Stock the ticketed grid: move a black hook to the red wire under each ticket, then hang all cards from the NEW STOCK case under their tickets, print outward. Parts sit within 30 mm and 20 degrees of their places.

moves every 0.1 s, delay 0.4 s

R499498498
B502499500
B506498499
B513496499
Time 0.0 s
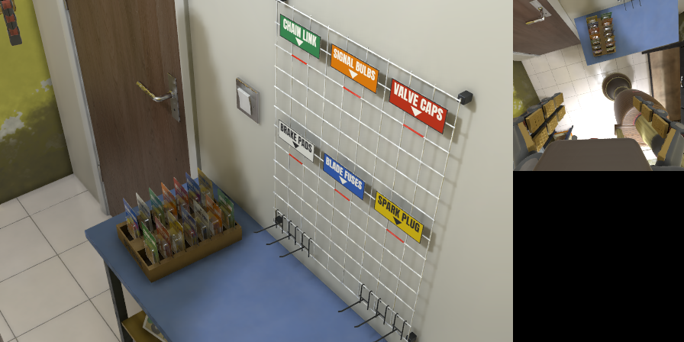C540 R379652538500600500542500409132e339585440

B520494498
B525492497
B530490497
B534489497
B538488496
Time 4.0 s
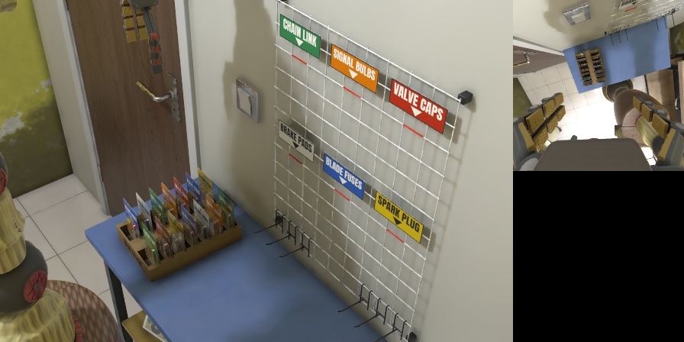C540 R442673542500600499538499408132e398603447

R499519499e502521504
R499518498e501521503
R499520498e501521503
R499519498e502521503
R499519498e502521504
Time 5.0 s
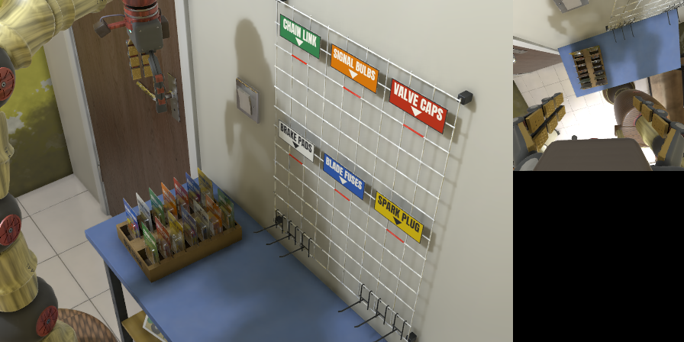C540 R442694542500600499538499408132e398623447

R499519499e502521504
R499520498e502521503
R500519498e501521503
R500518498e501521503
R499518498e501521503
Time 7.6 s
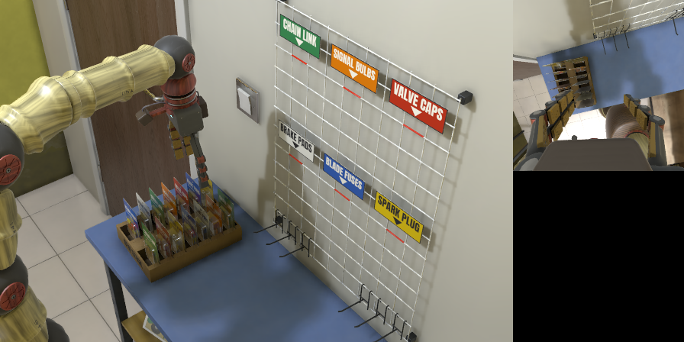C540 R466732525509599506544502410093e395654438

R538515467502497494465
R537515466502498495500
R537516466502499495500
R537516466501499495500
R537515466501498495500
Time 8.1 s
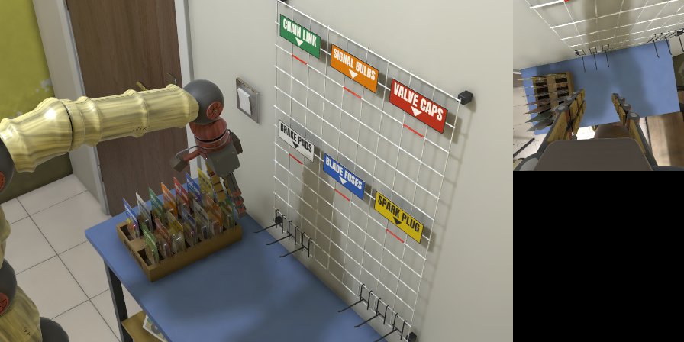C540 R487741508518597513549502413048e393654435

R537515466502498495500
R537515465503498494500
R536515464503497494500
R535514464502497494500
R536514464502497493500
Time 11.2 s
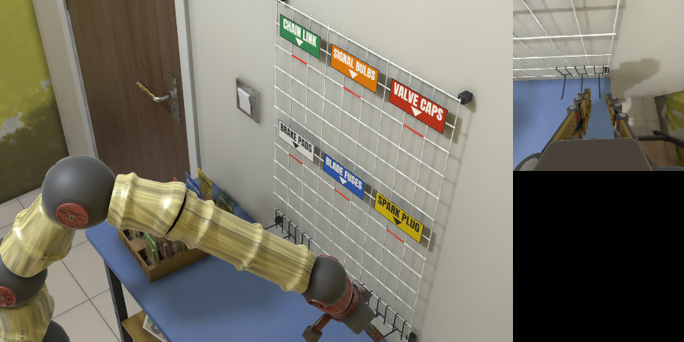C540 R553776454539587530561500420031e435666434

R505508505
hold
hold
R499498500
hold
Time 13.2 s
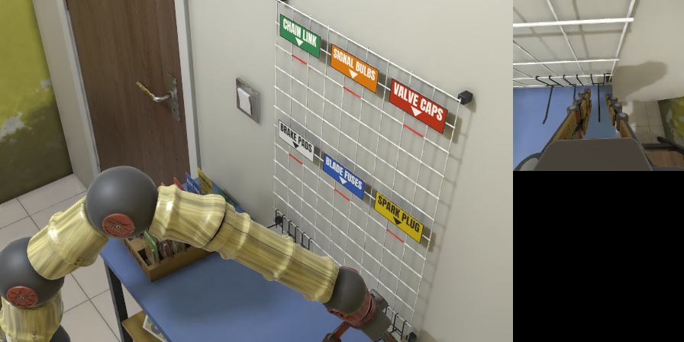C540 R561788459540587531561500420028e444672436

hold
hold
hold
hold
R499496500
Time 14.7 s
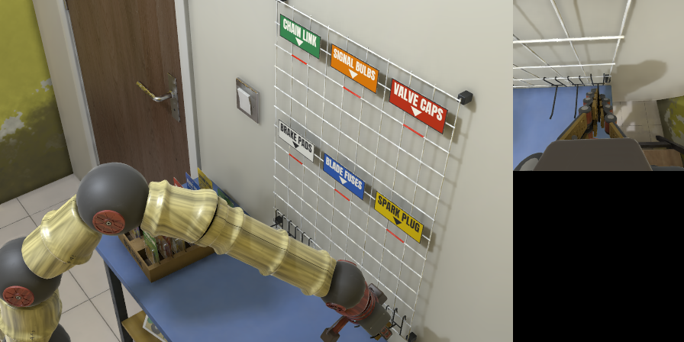C540 R558782457540587531560500420001e439669435

R495450501
R495445503
R494443505499500501500
R494444506
R494445506499500501500
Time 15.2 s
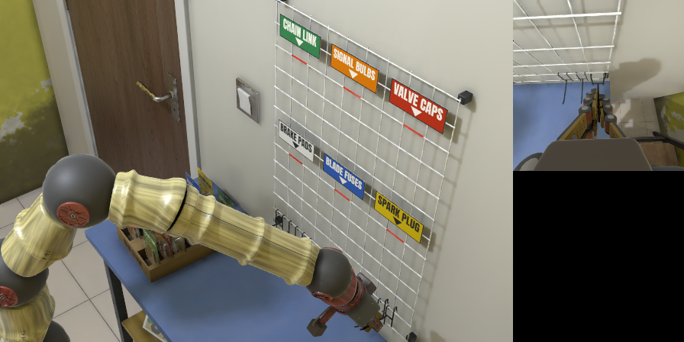C540 R553767454540586531560500420001e430664433

R495445506499500501500
R494444507499500502500
R494445507
R494445506500499501500
R494445506499499501500
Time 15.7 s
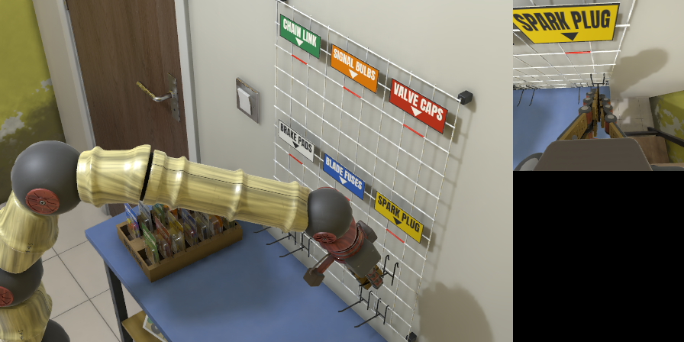C540 R550738456539588529560500420001e420659434

R494445506499500502500
R495445506
R495446506500500501500
R494446506
R494447506499500501500
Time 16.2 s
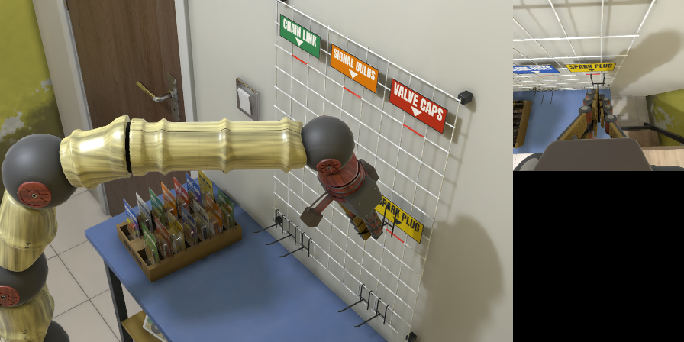C540 R547705460536589527560500420001e418656435

R497454506
R502463508
R506474509
R508485508
R506493506
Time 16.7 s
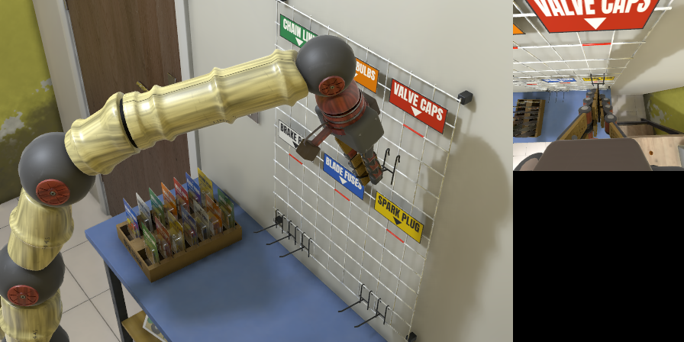C540 R545677464535590525560500420001e425657437

R502496502
R499497500
hold
hold
R504500502
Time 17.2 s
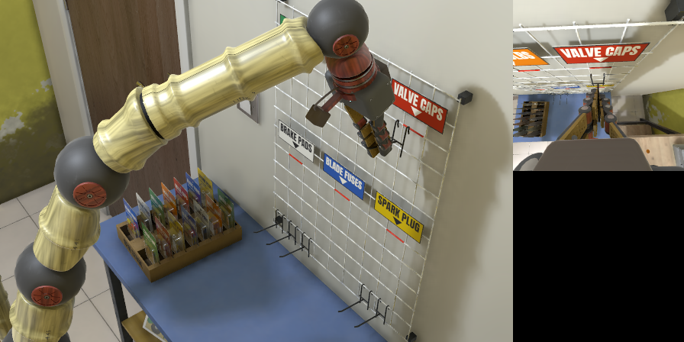C540 R548670467534590526560500420001e434660439

R509500505
R512499506
R511500505501500500500
R506502502
R500503499
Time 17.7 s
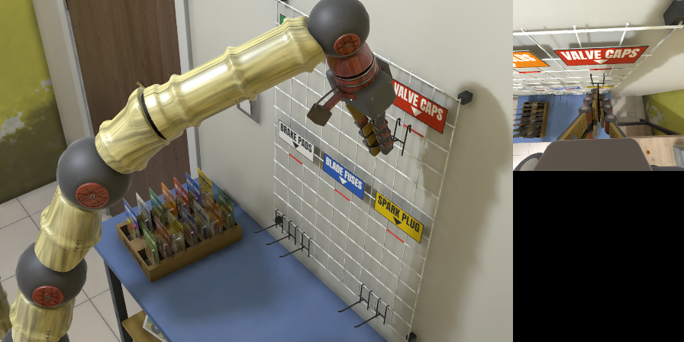C540 R550670468534590526560500420001e437661439

R497505499501500499500
R498508500501500498500
R499508500
R499505500
R499503499
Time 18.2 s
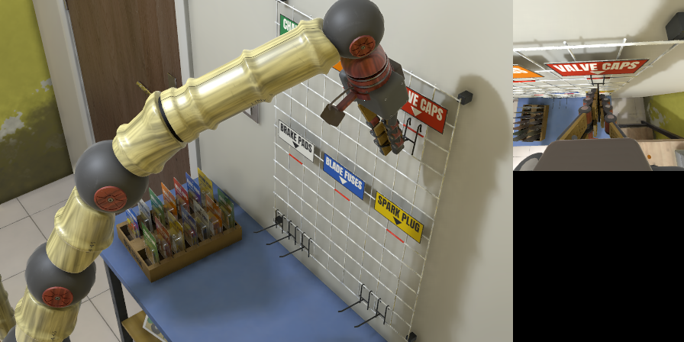C540 R553672469534590527560501420001e439662440

hold
hold
hold
R498498500500500500525
hold
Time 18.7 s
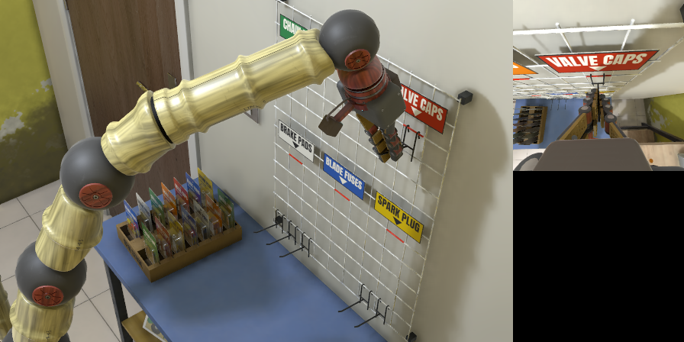C540 R553675470536589528560500420001e435661439

hold
hold
hold
hold
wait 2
R498499499
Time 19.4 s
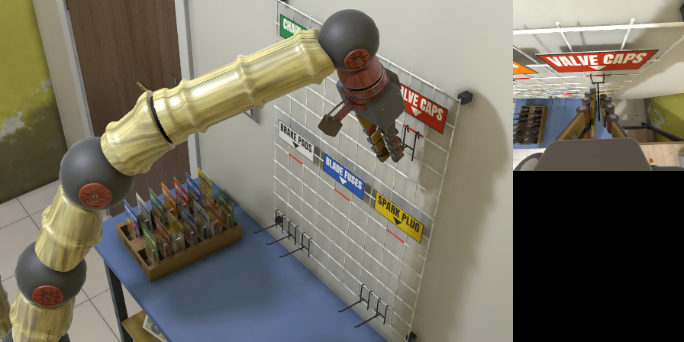C540 R553675470536589527560500420015e435661439

R495499496
R489499492
R480499486
R472501480
R468504478
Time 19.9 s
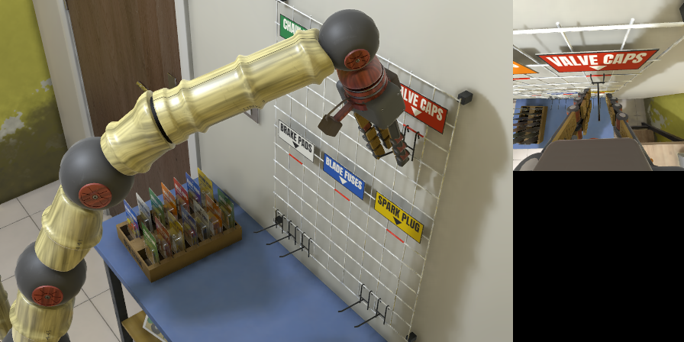C540 R553675470536589527560500420031e435661439

R470509480
R478519487
R486530494
R492540501500500500500
R495546505
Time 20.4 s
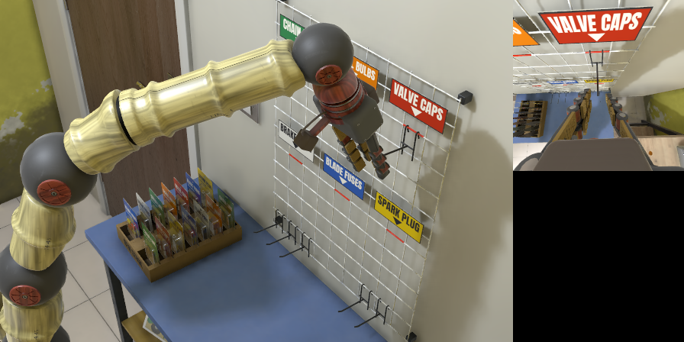C540 R542676461536589528560500420031e421656436

R495549506
R495549506501500499500
R495549506
R495549506500500499500
R496550506500500499500
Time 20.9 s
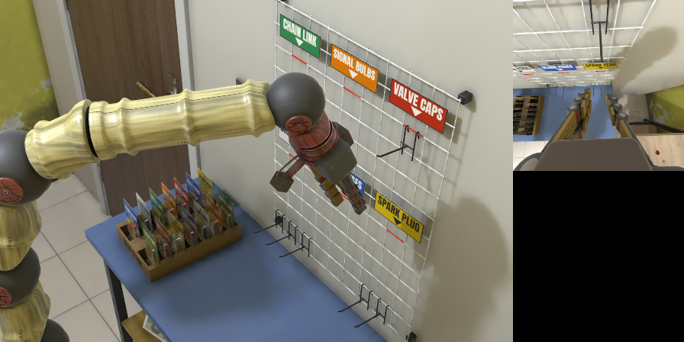C540 R535695459536589528560501420031e407654435

R496550507501500499500
R496550507
R496550506501500499500
R496550506
R496549506500500499500
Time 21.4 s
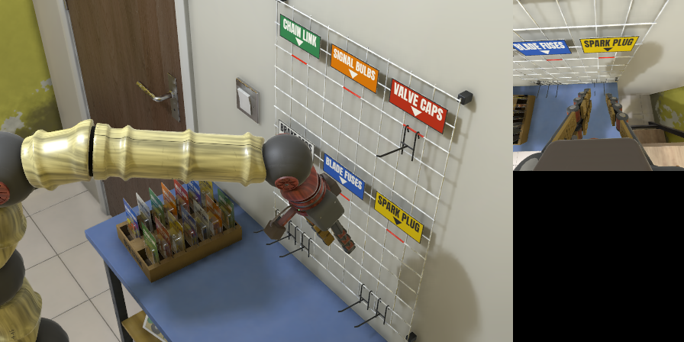C540 R533726463538588529560500420031e403655435

R499549508500500499500
R503549510
R509547512501500499500
R515544514
R519539516
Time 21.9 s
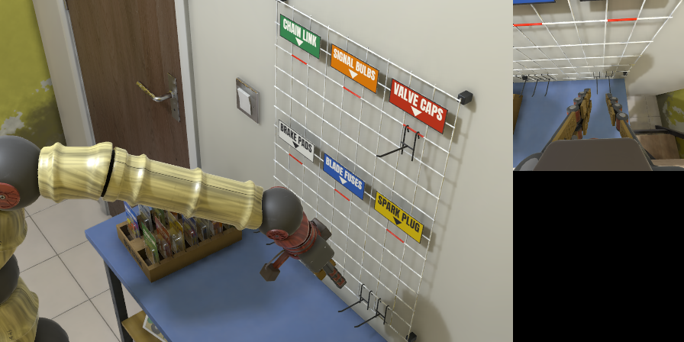C540 R532754467539587530560500420031e408658436

R520534516
R518526514
R514520511
R511512508
R507508505
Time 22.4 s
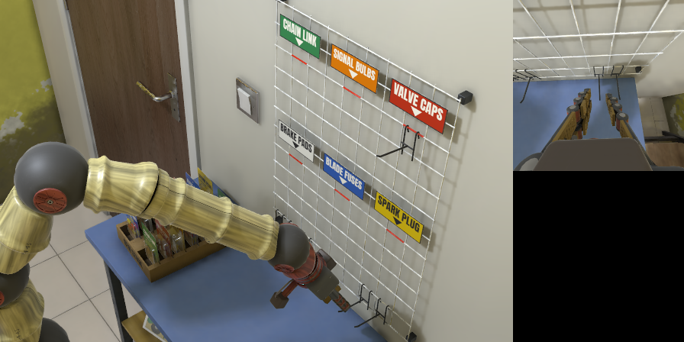C540 R539779475540587530560500420031e425664440

R503503502
hold
hold
hold
hold
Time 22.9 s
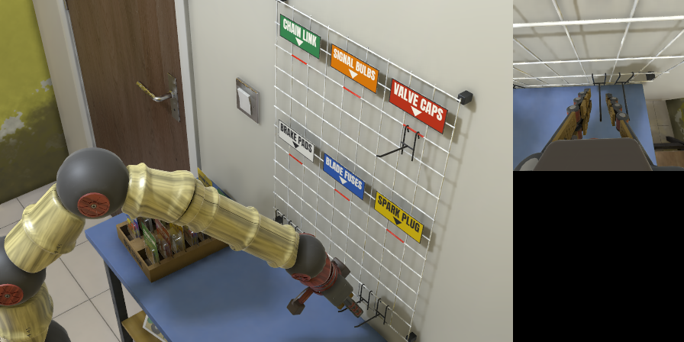C540 R546789480540586530560500420031e433668442

R500499500500500500469
hold
R499498499
hold
hold
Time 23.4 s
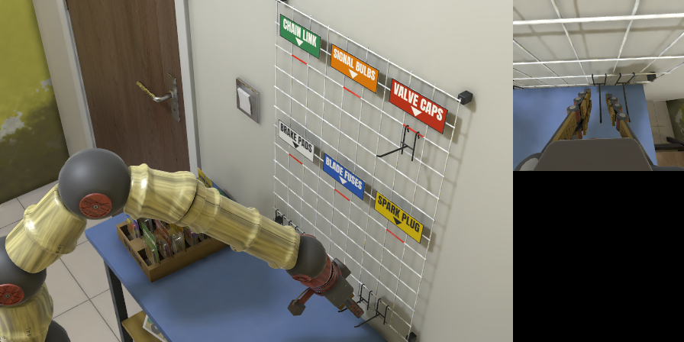C540 R546789480540586530560500420031e433668442

hold
hold
hold
hold
hold
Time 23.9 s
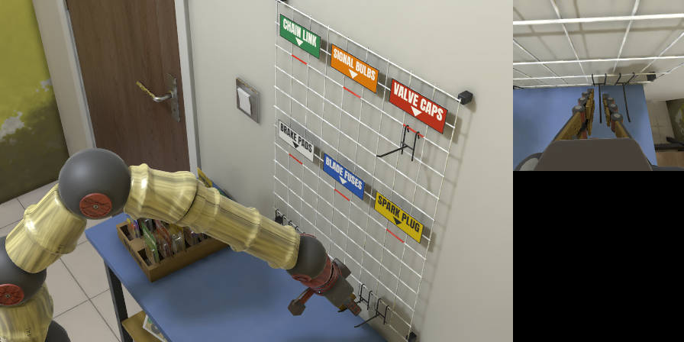C540 R546789480540586530560500420009e433668442

hold
hold
R499496500
R499491500
R499488499
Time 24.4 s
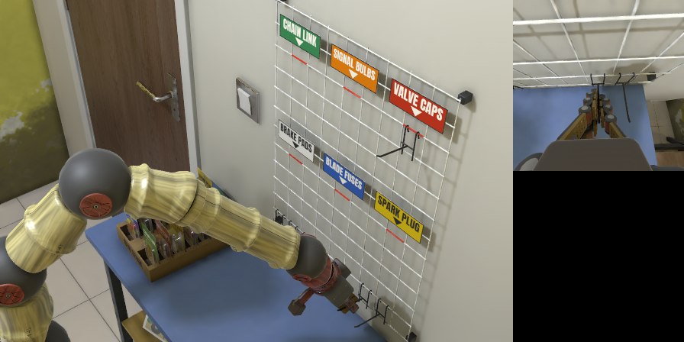C540 R546789480540586530560500420001e433668442

R499487499
R497489497
R493493494
R487493490
R483488487
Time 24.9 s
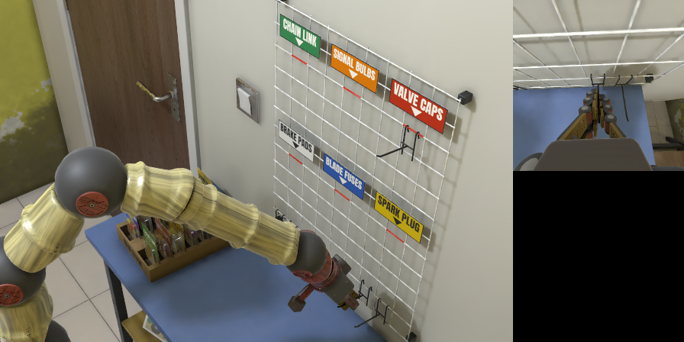C540 R546785480540586530560500420001e431667442

R483478488
R489467492
R494457498
R495449502
R493445506499500501500
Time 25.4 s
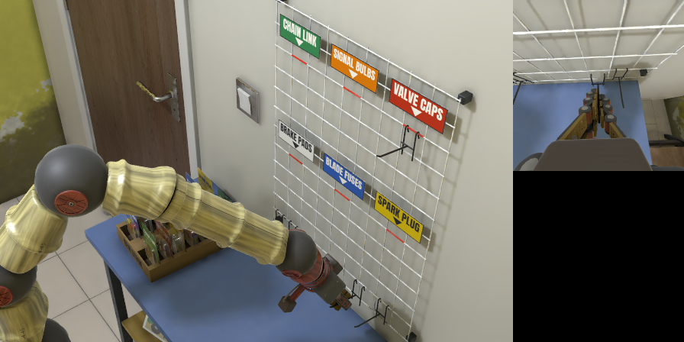C540 R539779475541586531560500420001e423664439

R491444509
R491444510500500501500
R492444510500499502500
R492445511499499502500
R492445511
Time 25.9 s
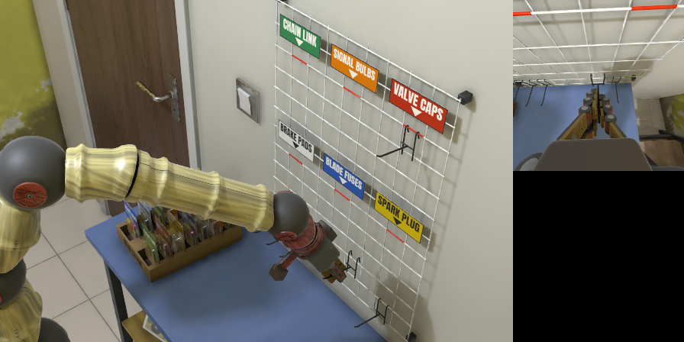C540 R535753477540587530560500420001e410658437

R491445511499500501500
R490445511
R491445510499500502500
R491445510
R492446510
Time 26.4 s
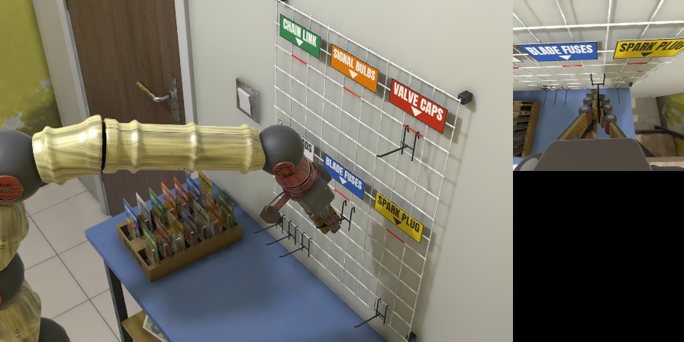C540 R531723483538588528561500420001e403655437

R492446510500500501500
R491446510
R491448510500500501500
R494454510
R500462510500499501500
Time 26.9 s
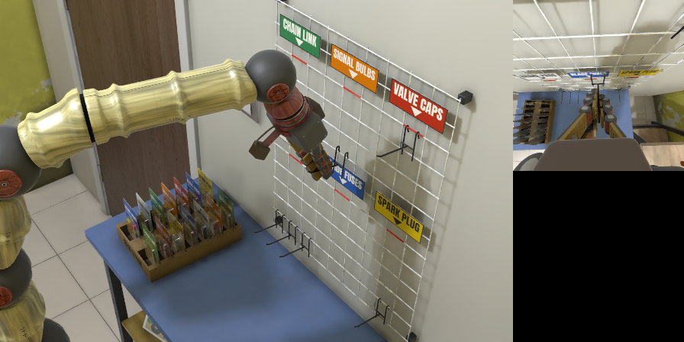C540 R526694489536589527560500420001e404654438

R506473509
R509485508500500500500
R507493505
hold
hold
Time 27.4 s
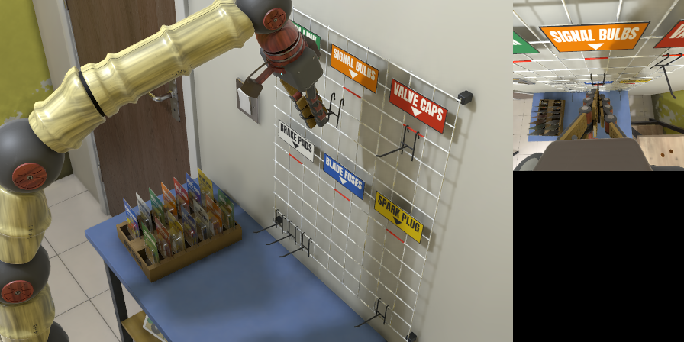C540 R525672495534590526561500421001e413654442

hold
hold
hold
hold
R501499497
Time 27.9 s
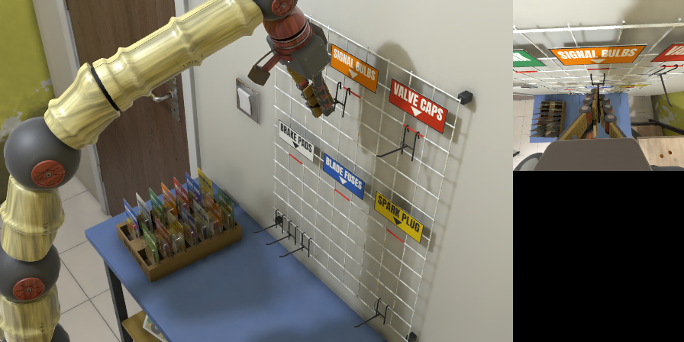C540 R527670497535590526560500420001e416655443

hold
hold
hold
hold
R503498502
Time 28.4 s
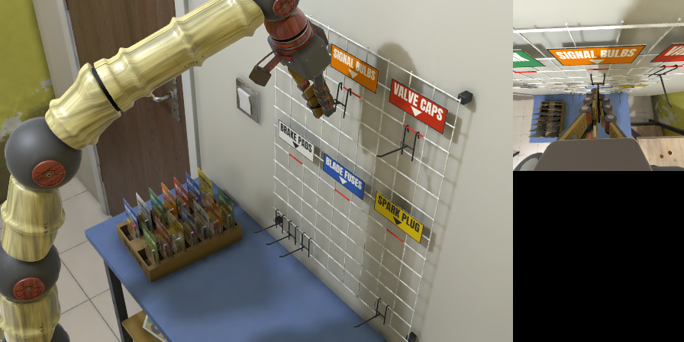C540 R527671496534590526561500420001e416655443

R506497505
R508498507
R507499506
R504501503
R500503499501500499500
R498506498
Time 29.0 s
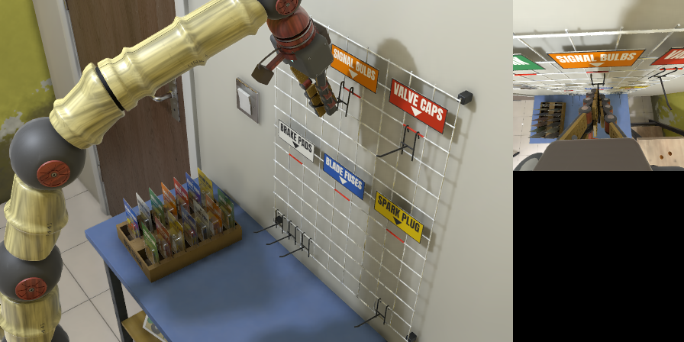C540 R529670498534590526560500420001e418655445

R498507498501500499500
R500508499501500499500
R500506498
hold
hold
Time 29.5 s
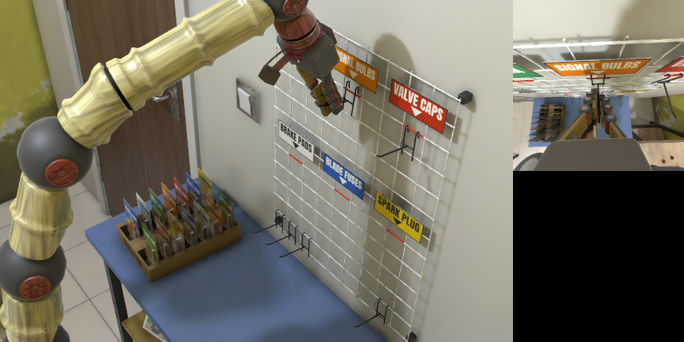C540 R531673500535590527560500420001e418656445

hold
hold
hold
R498498498
hold
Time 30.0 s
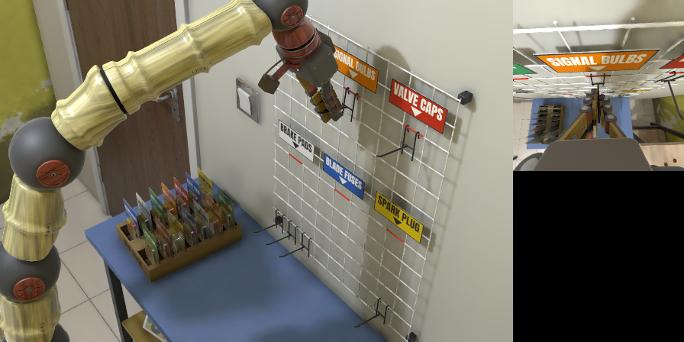C540 R531675500536589527560500420001e417655444

hold
R498498498500500500525
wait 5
R500499499
hold
hold
hold
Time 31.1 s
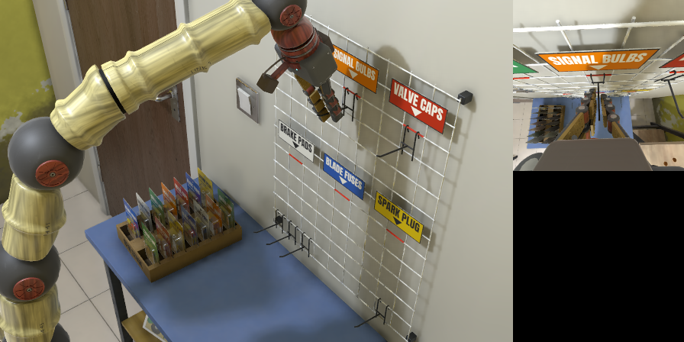C540 R530675500536589527560500420017e417655444

R498498497
R495499495
R489499491
R479499483
R472500477
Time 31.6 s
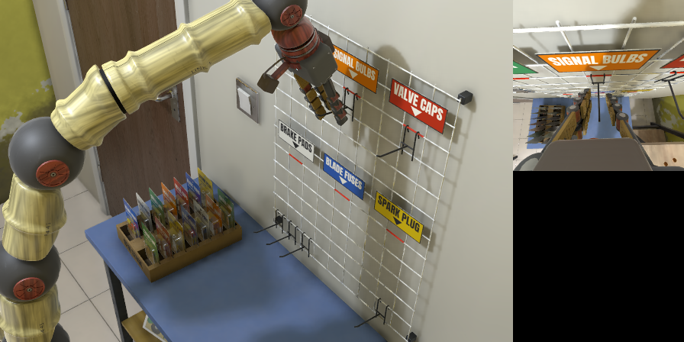C540 R531675500536589527560500420031e417655444

R470504474
R474510474500500500500
R486521477
R498530480
R507540483500500500500
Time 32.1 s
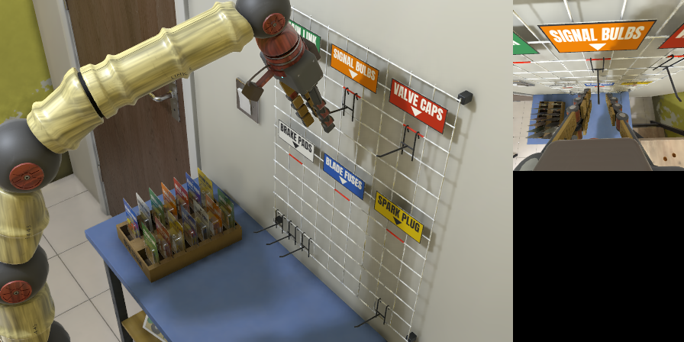C540 R521676492536589528560500420031e402653438

R512546483
R512548482
R512547483501500499500
R512548483
R512548483
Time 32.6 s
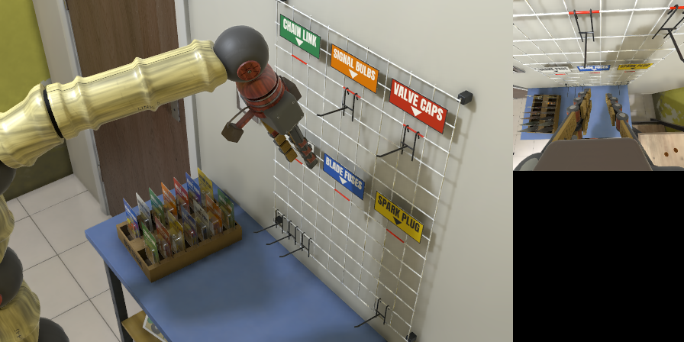C540 R518692482537589528561500420031e394653434

R512548483500501499500
R513548483
R512548483500500499500
R513548483500500498500
R512548483
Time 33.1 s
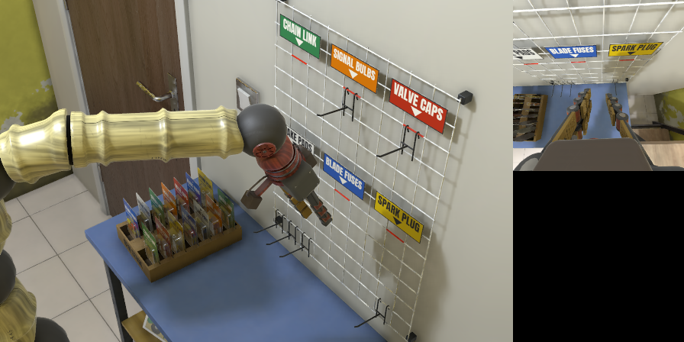C540 R525720473537588529561501421031e397655435

R513547484501500499500
R514548487
R516549490500500499500
R519547497
R521545504
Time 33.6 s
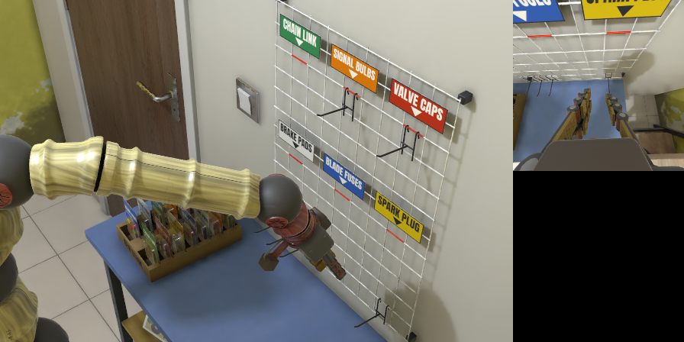C540 R532744465539587530560500420031e404657435

R523541512
R522537516
R519528515
R514521513
R510514509
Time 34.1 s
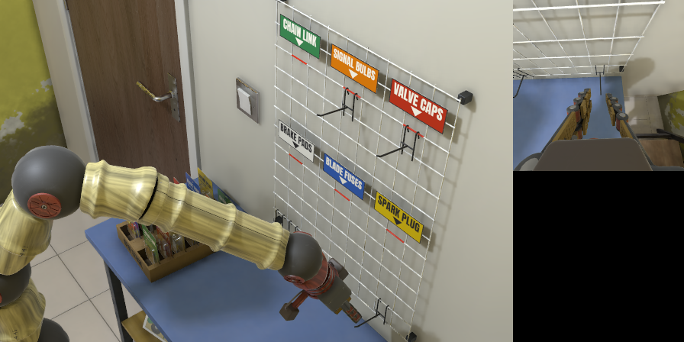C540 R543774462539587530561501420031e426664436

R507509506
R504503504
hold
hold
hold
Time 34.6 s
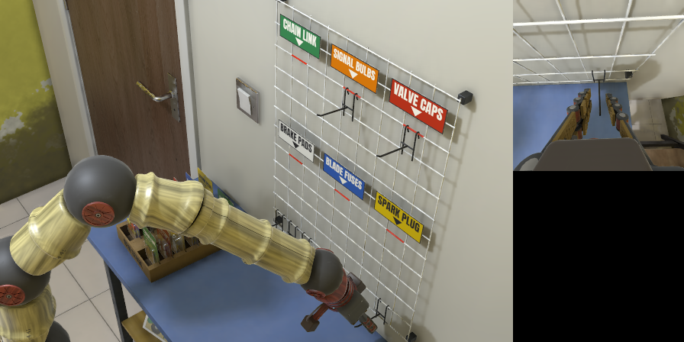C540 R552788469539587530561500420031e437670439

hold
hold
R499499501
hold
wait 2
R499498499500500500469
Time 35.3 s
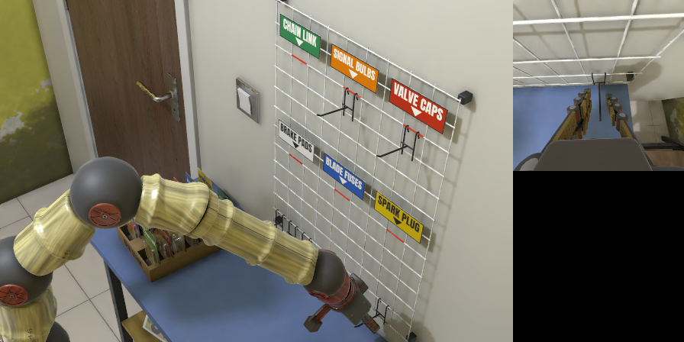C540 R553788470540587530561500420031e438670439

hold
hold
hold
hold
hold
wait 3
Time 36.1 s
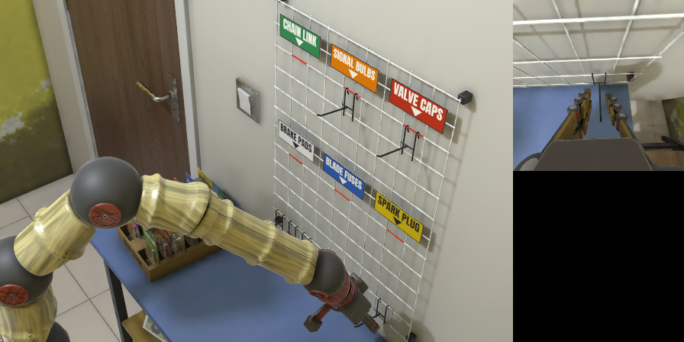C540 R553788470539587530561500420024e438670439

hold
hold
hold
R499496500
R499491500
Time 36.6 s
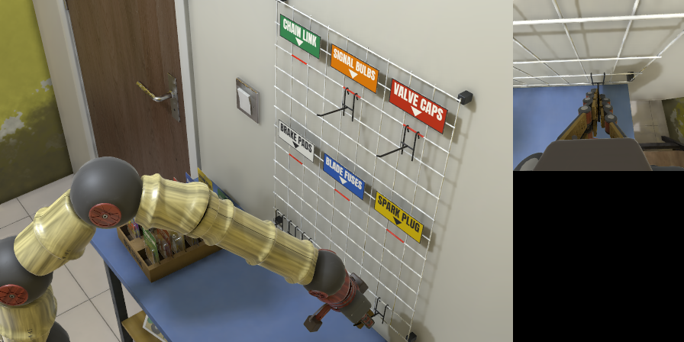C540 R553788470539587530561500420002e438670439

R499487500
R499487499
R497489498
R493493495
R488493491
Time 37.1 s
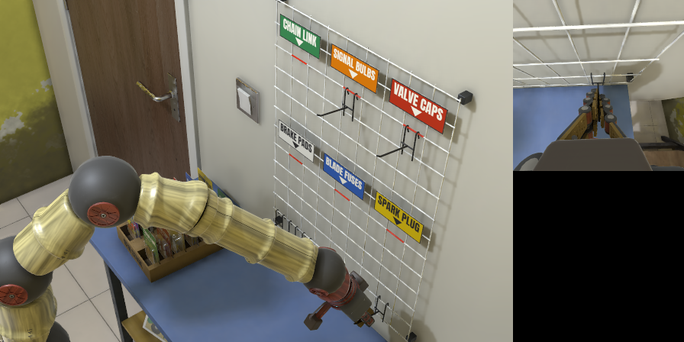C540 R553786470539587530561500420001e437669439

R483491487
R483482488
R488472492
R494461495
R497454497
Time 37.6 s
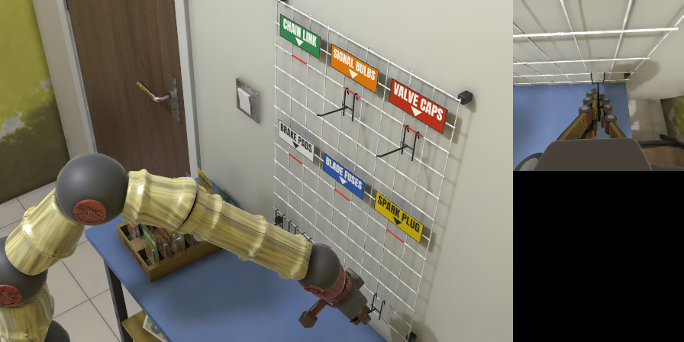C540 R548782466540587530561500420001e431666437

R498448498499500501500
R498446498498500503500
R499447499498500504500
R500449499498500504500
R502455501498500503500
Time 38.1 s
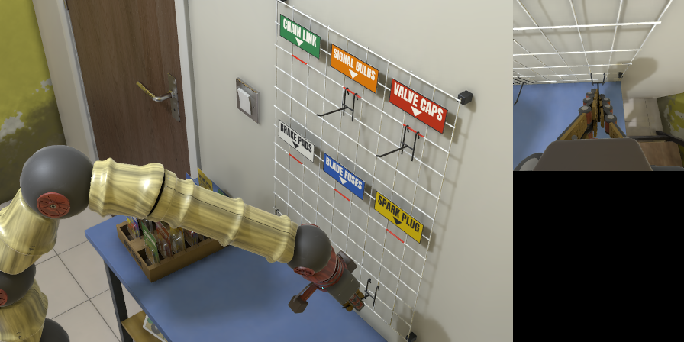C540 R545761464539587530560500420001e420661436

R506463504
R508474506
R508485506500500500500
R506493505
R502496502
